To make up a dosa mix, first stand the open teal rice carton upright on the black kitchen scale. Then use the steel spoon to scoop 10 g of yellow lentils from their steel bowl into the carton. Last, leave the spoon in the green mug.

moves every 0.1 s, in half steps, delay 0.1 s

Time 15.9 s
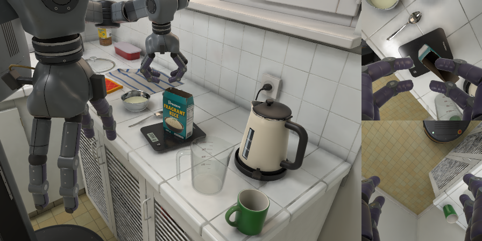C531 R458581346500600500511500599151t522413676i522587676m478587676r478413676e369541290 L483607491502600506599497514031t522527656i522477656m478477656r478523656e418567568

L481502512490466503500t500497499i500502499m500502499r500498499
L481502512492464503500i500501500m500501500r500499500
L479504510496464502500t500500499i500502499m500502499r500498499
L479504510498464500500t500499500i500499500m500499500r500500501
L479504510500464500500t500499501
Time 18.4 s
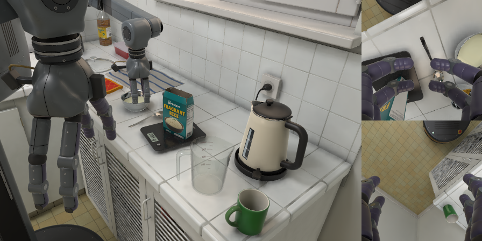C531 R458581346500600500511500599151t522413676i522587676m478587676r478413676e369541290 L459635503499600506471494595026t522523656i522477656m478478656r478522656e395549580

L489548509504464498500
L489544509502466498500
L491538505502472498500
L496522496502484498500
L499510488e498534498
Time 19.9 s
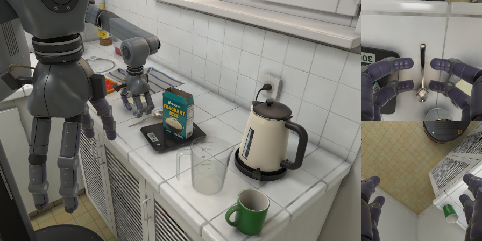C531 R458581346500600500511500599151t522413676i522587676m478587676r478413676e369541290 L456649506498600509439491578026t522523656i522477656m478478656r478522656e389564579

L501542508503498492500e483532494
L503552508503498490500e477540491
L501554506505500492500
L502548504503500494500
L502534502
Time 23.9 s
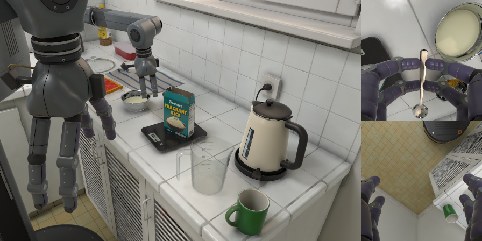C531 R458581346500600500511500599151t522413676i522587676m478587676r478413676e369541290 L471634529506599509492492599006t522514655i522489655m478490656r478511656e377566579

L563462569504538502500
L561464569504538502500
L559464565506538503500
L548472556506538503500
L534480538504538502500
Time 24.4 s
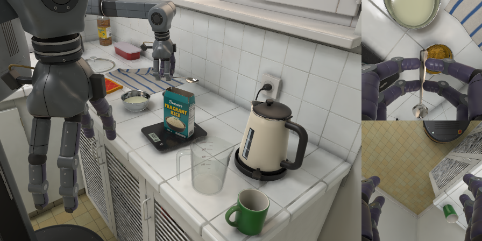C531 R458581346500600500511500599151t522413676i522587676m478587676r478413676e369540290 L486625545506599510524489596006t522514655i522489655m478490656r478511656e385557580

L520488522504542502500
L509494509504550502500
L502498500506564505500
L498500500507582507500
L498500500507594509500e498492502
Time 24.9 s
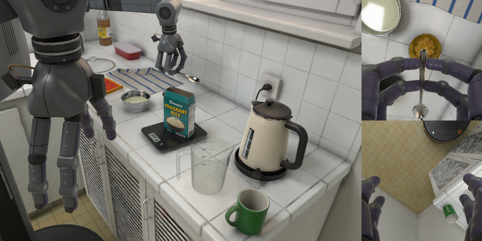C531 R458581346500600500511500599151t522413676i522587676m478587676r478413676e369540290 L490623549507599510569488571006t522514655i522489655m478490656r478511656e386555581

L500500500507598509500
L500500500507598509500
L500498500507598509500
L498500500507598511500
L500500498507598511500
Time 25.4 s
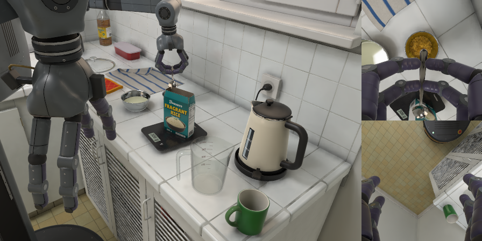C531 R458581346500600500511500599151t522413676i522587676m478587676r478413676e369541290 L490623549507599510597495478006t522514655i522489655m478490656r478511656e386554581

L500500500507598509500
L500498500505598509500
L500500500505596509500
L500500500507598509500
L500500500507592509500
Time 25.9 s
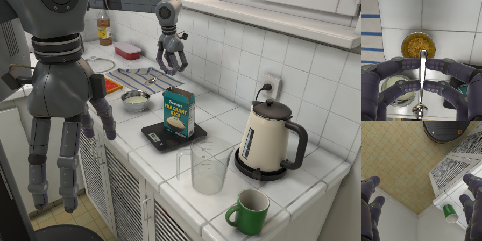C531 R458581346500600500511500599151t522413676i522587676m478587676r478413676e369541290 L490623549507599509549505413006t522514655i522489655m478490656r478511656e386554581

L500498500505580509500e504490500
L504498500502560500500
L514498500498538484500
L522498498493522473500
L524498501489516469500
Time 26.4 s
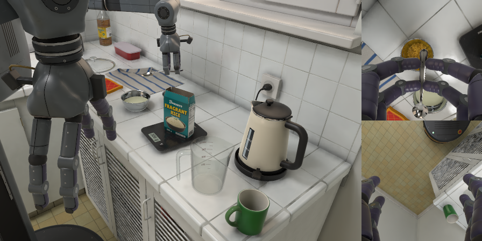C531 R458581346500600500511500599151t522413676i522587676m478587676r478413676e369541290 L493623549519598505492507401006t522514655i522489655m478490656r478511656e380561580

L524498499488516466500
L526498499490516465500
L526498499490516465500
L528498499490516467500t500497498m500504497r500498500
L526500499490516467500
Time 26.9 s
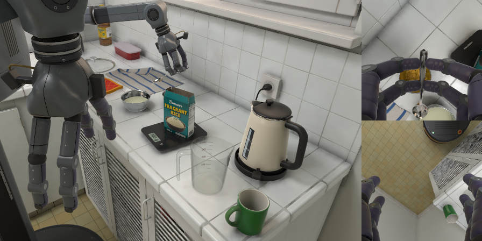C531 R458581346500600500511500599151t522413676i522587676m478587676r478413676e369541290 L501622548545589492479502402006t522514655i522489655m478490656r478511656e367577575

L528500501488516466500
L528500501488516466500
L528500499490516465500
L524500499489516469500
L520500500491512475500
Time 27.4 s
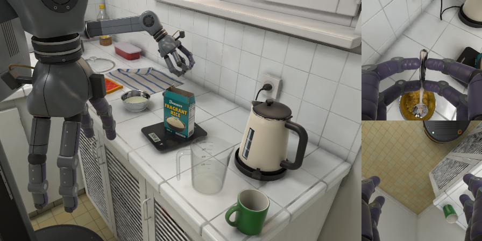C531 R458581346500600500511500599151t522413676i522587676m478587676r478413676e369541290 L509621548567569475464501407006t522514655i522489655m478490656r478511656e359590567

L514500500494508483500
hold
Le498498500
L500500498500500498500
hold
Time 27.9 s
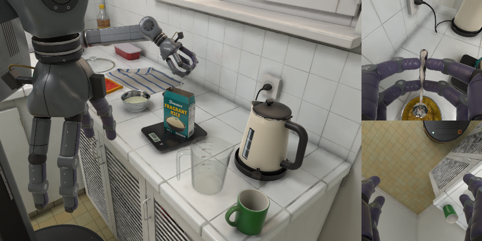C531 R458581346500600500511500599151t522413676i522587676m478587676r478413676e369541290 L512621547573561469459502409006t522514655i522489655m478490656r478511656e358594564

hold
L496506496496500498500
L493516491491500493500
L491526487487500487500
L492532485486502484500
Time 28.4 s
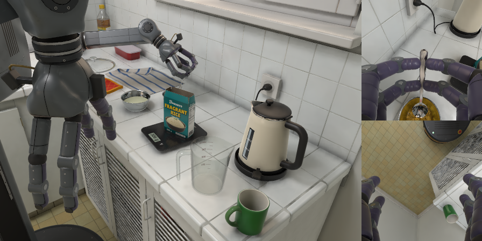C531 R458581346500600500511500599151t522413676i522587676m478587676r478413676e369541290 L511624546576555465459499409006t522514655i522489655m478490656r478511656e356599560

L493536489489502489500
L496534498495500493500
L496528500500500502500
L494524497505500513500
L492516495508500519500
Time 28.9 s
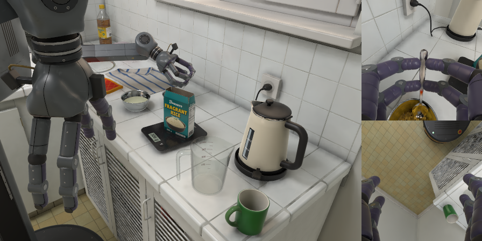C531 R458581346500600500511500599151t522413676i522587676m478587676r478413676e369541290 L509632544576553463459496409006t522514656i522489655m478490656r478511656e354603556

L490516497511500525500
L494520501513500530500
L503524508513500530500
L511526513513500532500
L516528516514500534500
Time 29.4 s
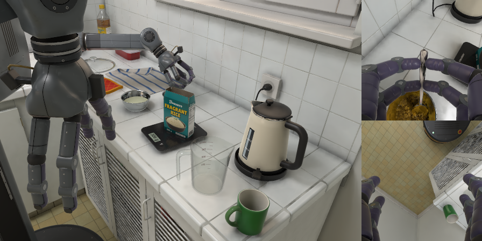C531 R458581346500600500511500599151t522413676i522587676m478587676r478413676e369541290 L508638545559575470460495409006t522514656i522489655m478490655r478512656e363589568

L521530512514500534500
L521532506515500532500
R500500500 L516524502513500526500
L510516499510502521500e561452515
L506514501508502519500e551466508
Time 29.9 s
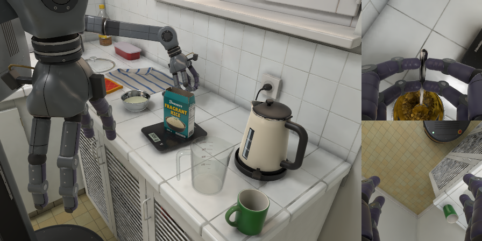C531 R458581346500600500511500599151t522413676i522587676m478587676r478413676e369541290 L512646547536591480461495408006t522514656i522489655m478490656r478512656e384573576

L508510503508500517500e545496495
L508506499508500517500e542522485
L511500495508500519500e545530479
L511498493510500521500e549534475
L515490490510500521500e558536468
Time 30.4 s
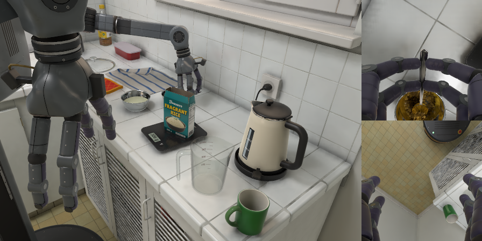C531 R458581346500600500511500599151t522413676i522587676m478587676r478413676e369541290 L514648547519597487462496408006t522514656i522489655m478490656r478512656e397577572

R500500500 L520484486511500523500e567538459
L523472472512502521500e571524460
L522460446508504517500e566506467
L518448426507504511500e558502470
L516440413505506507500e552506468
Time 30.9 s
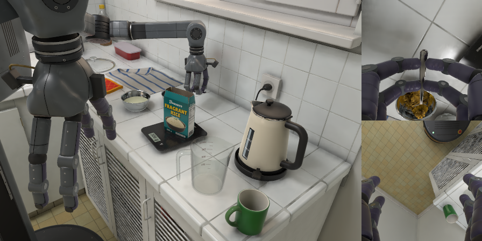C531 R458581347500600500511500599151t522413676i522587676m478587676r478413676e369541290 L519641539503600495461496408005t522514656i522489655m478490656r478512657e414583563

L514438407503506506500
L514438407501506506500
L516442407502506504500
L516442407502506504500
L514440407504506504500
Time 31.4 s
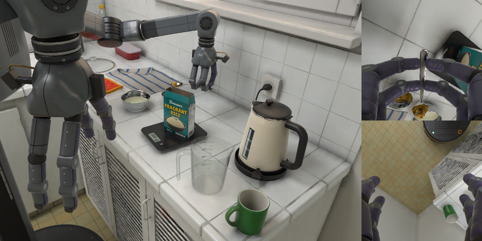C531 R458581346500600500511500599151t522413676i522587676m478587676r478413676e369541290 L522625514498600497456497410005t522514656i522489655m478490656r478512657e429583552

L514438409502508504500
L512442407500508502500
L509448404495506491500
L503452404488506483500
L496456407483506474500
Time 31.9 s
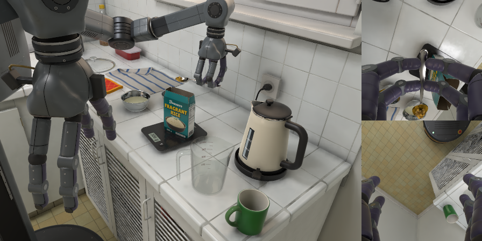C531 R458581346500600500511500599151t522413676i522587676m478587676r478413676e369541290 L526608485502600495449497414005t522514656i522489655m478490656r478512657e440581541

L491458419479504470500e484526500
L486462444477504469500
L485464474477502469500
L484466500477502467500
L480468514477500467500
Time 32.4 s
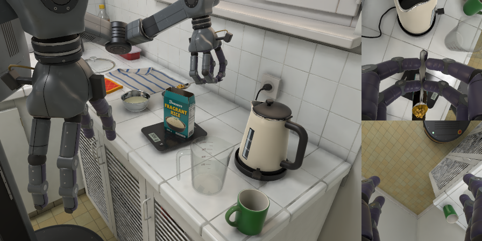C531 R458581346500600500511500599151t522413676i522587676m478587676r478413676e369541290 L524598471528594478446496416005t522514656i522489655m478490656r478512657e431587547

L476470519477500469500t500496497i500503499r500497498e419518555
L474472517479500470500e416518551
L474474515479500472500e414512549
L474476515481502474500e415510541
L476478517483502474500e416512531
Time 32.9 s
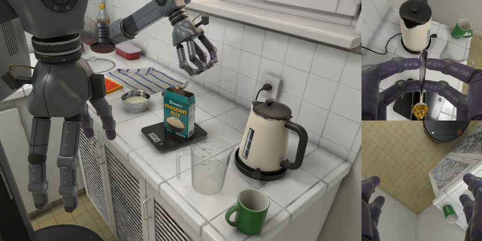C531 R458581346500600500511500599151t522413676i522587676m478587676r478413676e369541290 L518590475553575461445495417005t522514655i522489655m478490656r478512656e408590561

L476482515485500476500e420524517
L474484515483500476500e419554489
L472484517483500474500e412584456
L470486521483500472500e405582445
L472484521485500474500
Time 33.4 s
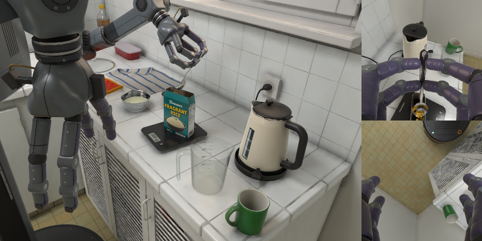C531 R458581346500600500511500599151t522413676i522587676m478587676r478413676e369541290 L512584480568553450443496418005t522514655i522489655m478490656r478512656e385605556

L478484520486498480500
L491482523493498493500
L504486535502498504500
L515490562511496513500
L521502585512494519500
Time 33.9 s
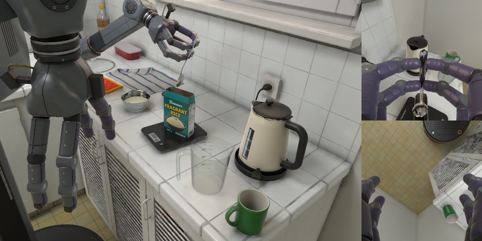C531 R458581346500600500511500599151t522413676i522587676m478587676r478413676e369541290 L509579488573544448444496417005t522514655i522489655m478490656r478512656e378606556

L516518590510494519500e511474525
L510536590509492513500e491492509
L505554585505492509500e470506495
L501568583503492506500e459514485
L501572583504492504500e460516483
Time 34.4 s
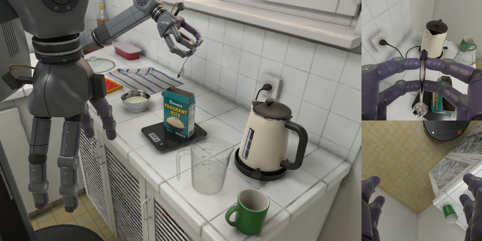C531 R458581346500600500511500599151t522413676i522587676m478587676r478413676e369540290 L512591515570557457451495413005t522514655i522489655m478490656r478512656e374605557

L501572583504494502500
L501572583502494502500
L501572583502492504500
L501572583502492504500
L501568579504492502500
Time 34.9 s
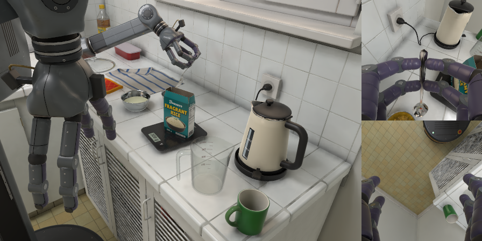C531 R458581346500600500511500599151t522413676i522587676m478587676r478413676e369541290 L512611537570560462456495410005t522514655i522489655m478490656r478512656e367608554

L499556562502494502500
L499538542502496502500e495508491
L500518520
L501504506
L500500500
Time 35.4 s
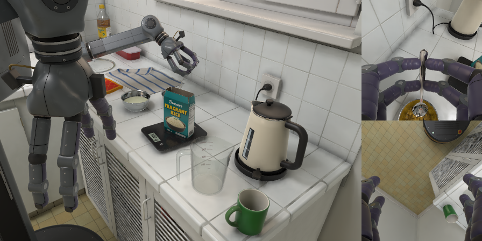C531 R458581346500600500511500599151t522413676i522587676m478587676r478413676e369541290 L512620548571561465458496409005t522514655i522489655m478490656r478512656e365609552

L498500500500498500500
hold
L500500502
L501508506498500496500
L500520514497500490500
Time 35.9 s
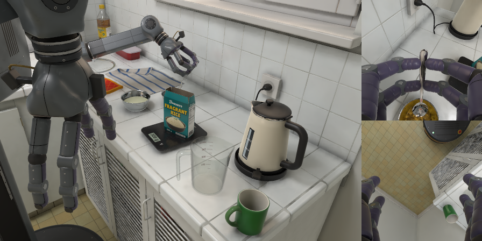C531 R458581346500600500511500599151t522413676i522587676m478587676r478413676e369541290 L512621548572560465459496409005t522514655i522489655m478490656r478512656e365610551

L498532522494500485500
L496538522494498483500
L496538514495498487500
L497534506
L500526504504500504500
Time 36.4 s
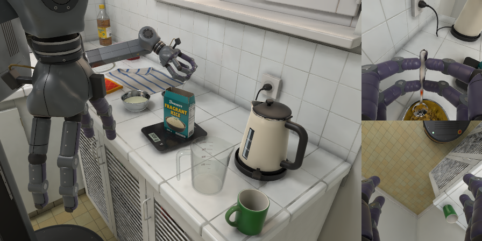C531 R458581347500600500511500599151t522413676i522587676m478587676r478413676e369541290 L512629552578550463459496409005t522514655i522489655m478490656r478512656e362615543

L499520506506500515500
L497516508510500521500
L495518506511500525500
L496520500513500530500e521468543
L495522491513500532500
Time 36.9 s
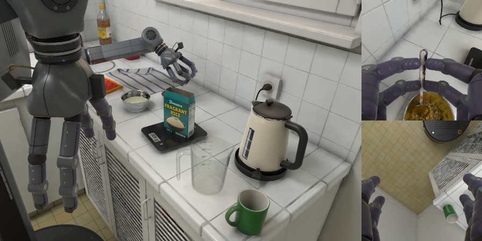C531 R458581346500600500511500599151t522413676i522587676m478587676r478413676e369541290 L511636554566568468460496409005t522514655i522489655m478490655r478512656e365609552

L498526482513500532500
L502528478514500534500
L506530479514500534500
L510532481514500534500
L512530485514500534500
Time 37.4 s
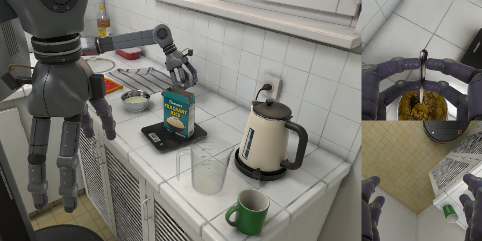C531 R458581346500600500511500599151t522413676i522587676m478587676r478413676e369541290 L511645549541588479461496408005t522514655i522489655m478490655r478512656e378598563

L513522489514500534500e581470513
L515510492512500534500
L517498492513500532500
L519486490513500528500e583492481
L522476484513502526500e582504467
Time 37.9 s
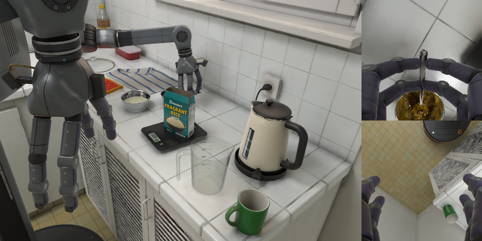C531 R458581346500600500511500599151t522413676i522587676m478587676r478413676e369541290 L514648547515598490462496407005t522514655i522489655m478490655r478512656e400592563

L523466460510504521500e578496468
L521452434506504515500
L519444418505504509500m500503499
L518440407503506506500e555486476
L517440405502508504500e554474482
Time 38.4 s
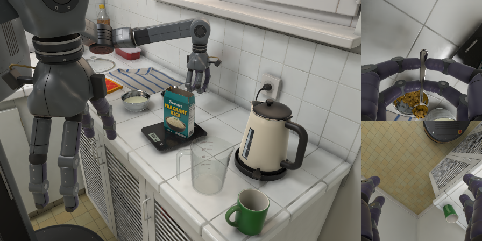C531 R458581346500600500511500599151t522413676i522587676m478587676r478413676e369541290 L519635529500600497459497409005t522514655i522489655m478490656r478512656e418590556

L516440407502508504500e556464484
L518440409502506504500e558456482
L518440409502506504500e559456476
L516440409502506504500e559470462
L514440407502506504500
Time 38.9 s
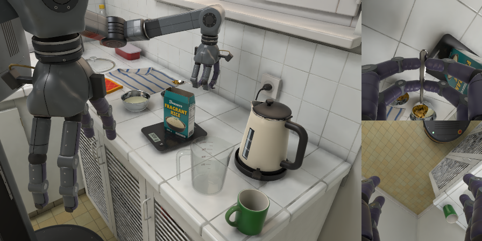C531 R458581347500600500511500599151t522413676i522587676m478587676r478413676e369541290 L524620507496600500454498411005t522514655i522489655m478490656r478512656e434580549

L513444405496506498500
L509450404489506487500
L500456405484506478500
L496456409483506472500e495520491
L492460427479506470500
